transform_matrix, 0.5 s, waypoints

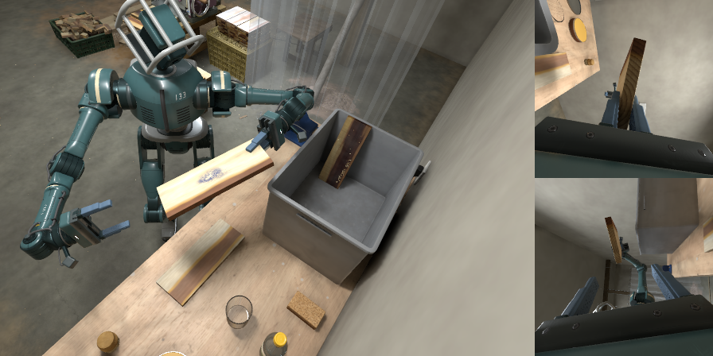R 590 -103 1149, -23 95 22, 10 25 -96, 88. L 479 273 1270, 68 -71 -16, -8 -29 95, 16. Camera 1075 150 1926, -59 18 -78, 15 98 12
right matrix: 0.967 0.104 -0.233 0.590 0.201 0.252 0.947 -0.103 0.157 -0.962 0.223 1.149; gripper: 0.088
left matrix: 0.729 -0.080 0.680 0.479 0.635 -0.293 -0.715 0.273 0.257 0.953 -0.163 1.270; gripper: 0.016

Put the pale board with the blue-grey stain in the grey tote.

right matrix: 0.967 0.104 -0.233 0.590 0.201 0.251 0.947 -0.103 0.157 -0.962 0.222 1.149
left matrix: 0.620 0.044 0.783 0.477 0.722 -0.421 -0.548 0.444 0.306 0.906 -0.293 1.374; gripper: 0.000
